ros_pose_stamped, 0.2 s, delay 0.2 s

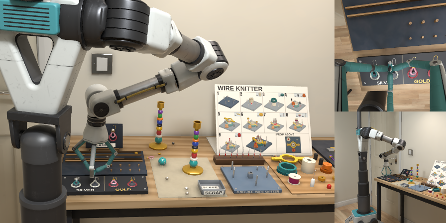R 299 -51 24, 2 5 -100, -34 -94 -5, 14, tips 0 -13 167, 12 7 167, -11 6 167. Base. Camera -911 -409 720, 94 9 -33, 12 -99 7
pose: {position: {x: 0.2989, y: -0.0513, z: 0.0235}, orientation: {x: -0.985, y: 0.171, z: -0.004, w: 0.027}}
gripper: {position: 0.0141}
thumb: {thumb_x: 0.0000, thumb_y: -0.0129, thumb_z: 0.1666}
index: {index_x: 0.0125, index_y: 0.0072, index_z: 0.1669}
middle: {middle_x: -0.0112, middle_y: 0.0065, middle_z: 0.1668}
base: {forward: 0.0000, left: 0.0000, turn_left: 0.000}

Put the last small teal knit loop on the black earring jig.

pose: {position: {x: 0.2766, y: -0.0650, z: 0.0174}, orientation: {x: -0.992, y: 0.123, z: -0.001, w: 0.024}}
gripper: {position: 0.0000}
thumb: {thumb_x: 0.0000, thumb_y: -0.0103, thumb_z: 0.1654}
index: {index_x: 0.0088, index_y: 0.0050, index_z: 0.1646}
middle: {middle_x: -0.0079, middle_y: 0.0041, middle_z: 0.1647}
base: {forward: 0.0001, left: 0.0001, turn_left: 0.000}
